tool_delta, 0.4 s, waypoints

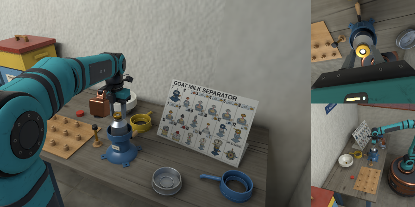R -162 514 799, 0 100 0, 92 0 -39, 47. Camera 724, 0 50 87, 100 0 0

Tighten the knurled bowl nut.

R500500499500500506453
